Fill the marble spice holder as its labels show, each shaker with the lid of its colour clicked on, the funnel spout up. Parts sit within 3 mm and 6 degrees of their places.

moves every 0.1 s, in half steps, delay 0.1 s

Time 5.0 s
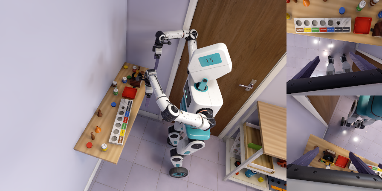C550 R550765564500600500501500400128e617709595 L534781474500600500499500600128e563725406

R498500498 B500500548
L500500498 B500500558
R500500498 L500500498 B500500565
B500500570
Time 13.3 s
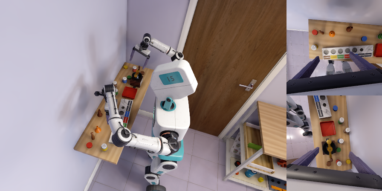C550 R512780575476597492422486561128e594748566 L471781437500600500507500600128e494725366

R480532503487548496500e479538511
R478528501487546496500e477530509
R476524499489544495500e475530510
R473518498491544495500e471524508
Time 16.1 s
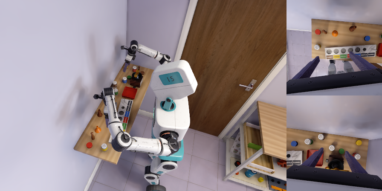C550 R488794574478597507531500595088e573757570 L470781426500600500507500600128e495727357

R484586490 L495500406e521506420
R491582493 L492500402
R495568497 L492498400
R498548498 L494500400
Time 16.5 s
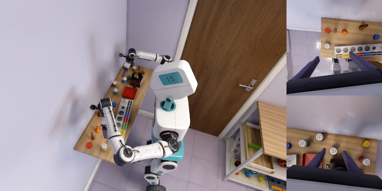C550 R485812573478597507531500595058e575758570 L468781405500600501507499600128e500729338

R500532500 L494500400
R500516500 L492500400e539514436
L492500400e540512442
L492500400e541516446
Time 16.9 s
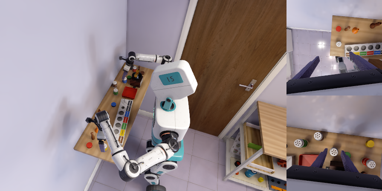C550 R485816573477597507531500595058e575759570 L467781382500600501507499600128e509733323

L494500400
L492500400
L492500402
L494500412
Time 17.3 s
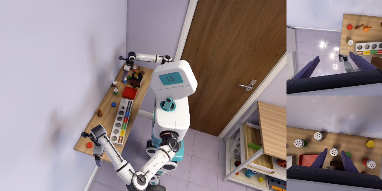C550 R485816573477597507531500595058e575759570 L465781360500600501507499600128e518738313

L496500428
L497500448
L495500466
L497500482
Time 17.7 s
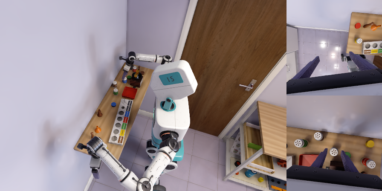C550 R485816573477597507531500595058e575759570 L464781348500600501507499600128e522741309

hold
hold
hold
R500508500500502500500
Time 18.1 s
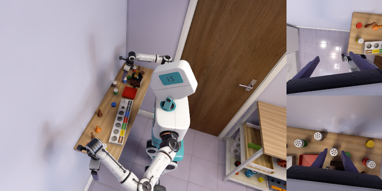C550 R485816573477597507531500595058e575759570 L464781347500600500507500600128e523741309

R502520502
R502532502
R502540500
R500538500
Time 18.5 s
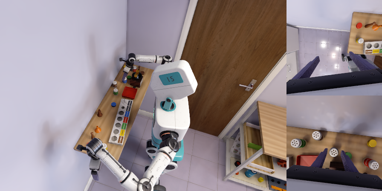C550 R486823573477597508532500595058e576759570 L464781347500600500507500600128e523741309

R500532500
R500524500
R500518500500500500475
R500512500
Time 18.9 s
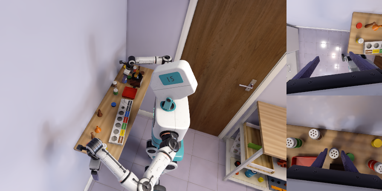C550 R486829573478597508532500595058e576759570 L464781347500600500507500600128e523741309

hold
hold
hold
hold
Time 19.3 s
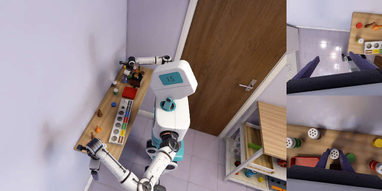C550 R486829573478597508532500595041e576759570 L464781347500600500507500600128e523741309

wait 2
R500486498
R501472492
R500458474
R499448454
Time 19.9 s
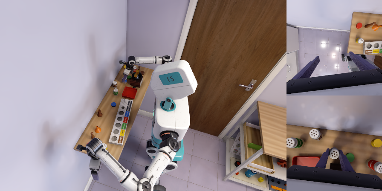C550 R486825571477597508532500595041e576759570 L464781347500600500507500600128e523741309

R500452427
R499460409
R498470401
R498476399
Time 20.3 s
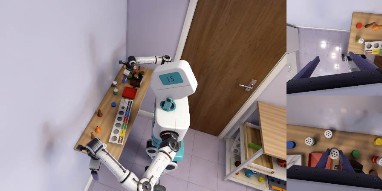C550 R485815555477597508532500595041e572759570 L464781347500600500507500600128e522741309

R500478399
R500476399e445490496 Le500500500
R498478397
R498478397
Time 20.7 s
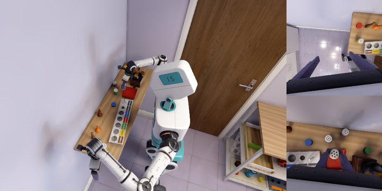C550 R485810532477597508532500595041e559757569 L464781347500600500507500600128e522741309

R500478399
R500476399
R499478397e414476466
R498480397
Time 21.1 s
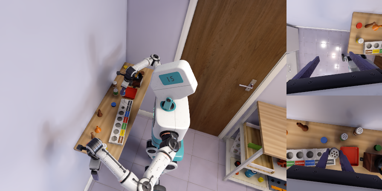C550 R485805509477597508532500595041e540754563 L464781347500600500507500600128e522741309

R498484397
R498496399
R499526411
R500556427
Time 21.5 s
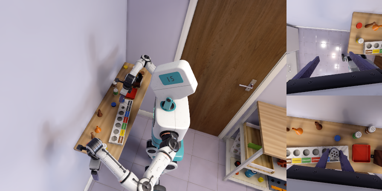C550 R485803487477597508532499595041e521751550 L464781347500600500507500600128e522741309

R500566456
R499564480
R501550494
R502534500
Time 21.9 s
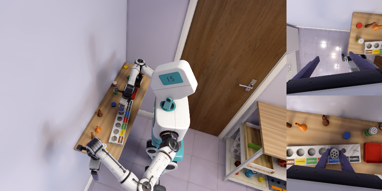C550 R485817478478597508532500595041e517757546 L464781347500600500507500600128e522741309

R500518500
hold
hold
hold
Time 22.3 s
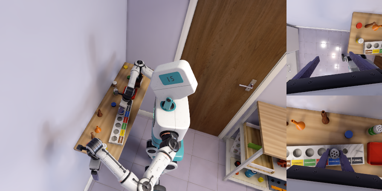C550 R485821478477597508532500595041e517759546 L464781347500600500507500600128e523741309

R500502500
R500506500
R500512500
R500516500
R500520500e500500502
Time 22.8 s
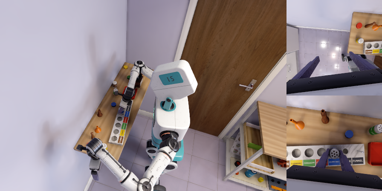C550 R485823478477597508532500595041e517760546 L464781347500600500507500600128e523741309

R500518500e503502504
R500514500
R502510500500500500517
R500508500
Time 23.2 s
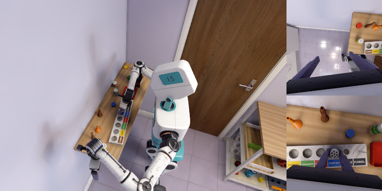C550 R485827478477597508532500595041e517761546 L464781347500600500507500600128e523741309

hold
R500502500
hold
hold
hold
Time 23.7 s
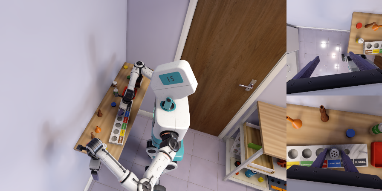C550 R485827478477597508532500595058e517761546 L464781347500600500507500600128e523741309

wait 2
R500484500
R500468500
R498446502
R496430513
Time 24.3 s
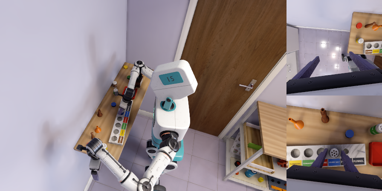C550 R485820478477597508532500595058e517758546 L464781347500600500507500600128e523741309

R488438544500498502500
R479456578501494506500
R473480597503494508500
R472498603503494508500
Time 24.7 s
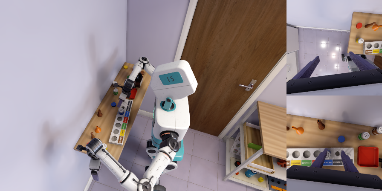C550 R480810493473596508529500596058e529755556 L464781347500600500507500600128e523741309

R470504603503494508500
R470502603503494510500
R471502605503494510500
R473504605503492508500
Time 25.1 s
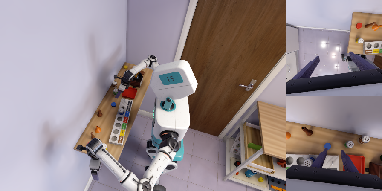C550 R474811516467594508524501597058e547758565 L464781347500600500507500600128e523741309

R470504603503492508500
R470504603503494510500
R470502603503494510500
R472502601501494508500
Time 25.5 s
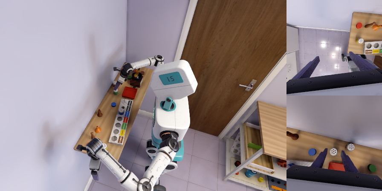C550 R467812540461592507519500598058e560759569 L464781347500600500507500600128e523741309

R475506592501494508500
R477508580503496508500
R485514551503498506500
R493520523
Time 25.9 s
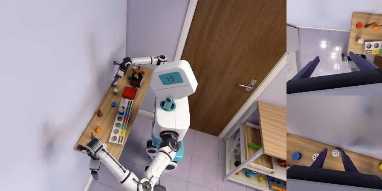C550 R463814556456590506515500599058e565759569 L464781347500600500507500600128e523741309

R499516506
R500504500
hold
hold
R500500500
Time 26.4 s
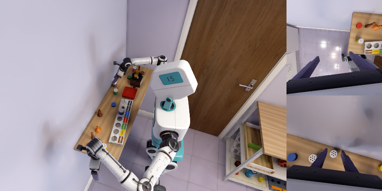C550 R463816557456590507515500599058e565760569 L464781347500600500507500600128e523741309

R500502500
R500508500
R500518500
R500532500
R500542500
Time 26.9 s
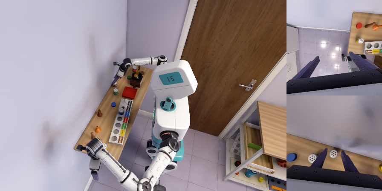C550 R462819557456590507515500599058e565760569 L464781347500600500507500600128e523741309

R500538500
R500530500
R500524500
R500520498500498500475
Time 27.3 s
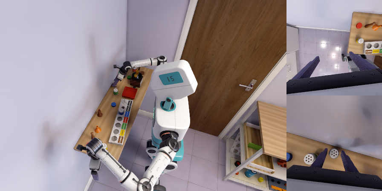C550 R462827557456590507516500599058e565761569 L464781347500600500507500600128e523741309

R500512500
R500504500
hold
hold
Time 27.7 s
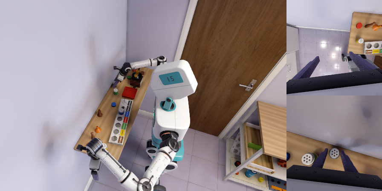C550 R462829557456590507515500599041e565761569 L464781347500600500507500600128e523741309

hold
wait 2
R500486500
R502468500
R501444492
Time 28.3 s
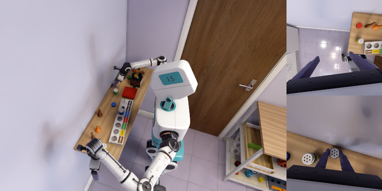C550 R462827557456590507515500599041e566761569 L464781347500600500507500600128e523741309

R501426480
R504424455
R506434428e477486497 Le502500500
R507458410e469486496
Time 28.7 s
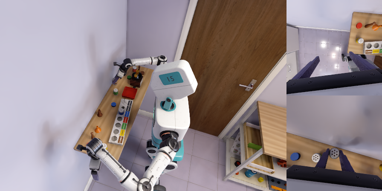C550 R463811550456590507515500599041e563759569 L464781347500600500507500600128e523741309

R508482398
R509500394
R509504394
R509504392
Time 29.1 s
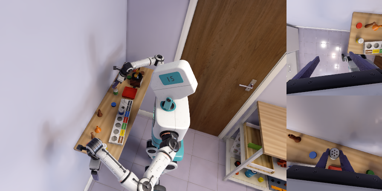C550 R465808527456590507515499599041e553758567 L464781347500600500507500600128e523741309

R509504392e430490476
R509506394
R509504394
R509506392
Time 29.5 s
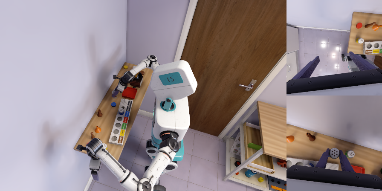C550 R467809504456589507515499599041e535756560 L464781347500600500507500600128e523741309

R509506392
R509506394498500500500 L500500500
R509504394
R509504394e423490414
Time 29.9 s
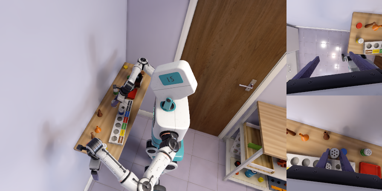C550 R469810480456589507515500599041e516756545 L464781347500600500507500600128e522741309

R509504394e430486407
R509504392
R511506393
R511506393
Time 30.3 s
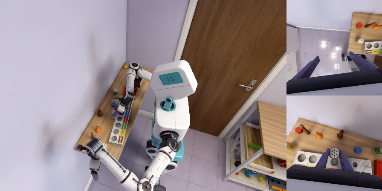C550 R471811455456590507515500599041e502754523 L464781347500600500507500600128e523741309

R509506394
R509506394
R509510396
R507520410
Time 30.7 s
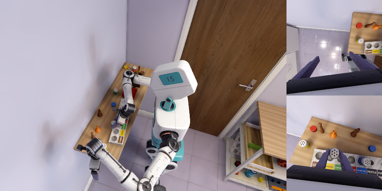C550 R474813432456590507515499599041e495755499 L464781347500600500507500600128e523741309

R506526430
R504528459
R502526484
R499516496
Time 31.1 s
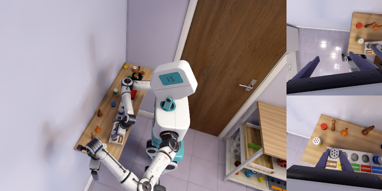C550 R475819419456589507515500599041e495758489 L464781347500600500507500600128e523741309

hold
R500500500
hold
R500500500
R500504500
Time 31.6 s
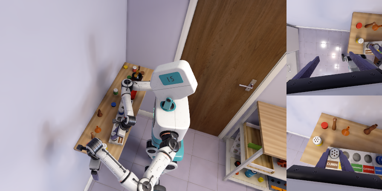C550 R475820419456589506515500599041e495758489 L464781347500600500507500600128e523741309

R502510500
R502514500
R500518500
R500520500
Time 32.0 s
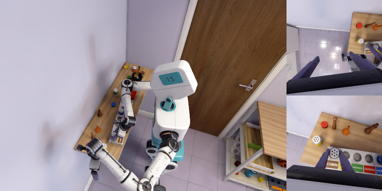C550 R475822418456589506515500599041e495760489 L464781347500600500507500600128e523741309

R500520500
R500514500
R500510500500500498517
R500508500
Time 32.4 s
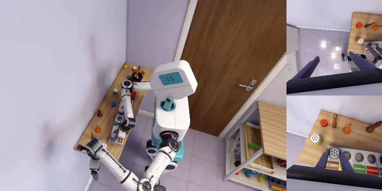C550 R475826418456589506515500599041e495762489 L464781347500600500507500600128e523741309

hold
hold
hold
hold
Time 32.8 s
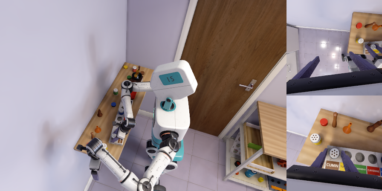C550 R475827418457590506515500599058e495762489 L464781347500600500507500600128e523741309

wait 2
R500488500
R498474500
R492456501500498500500
R482442501500496500500
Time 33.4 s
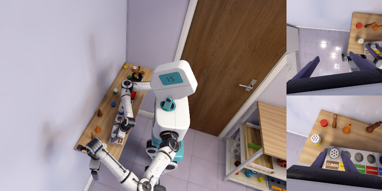C550 R475823418457590506515500599058e495759489 L464781347500600500507500600128e523741309

R460438502500490498500
R436442501499484496480
R417458502499480494500
R409474503499478492500
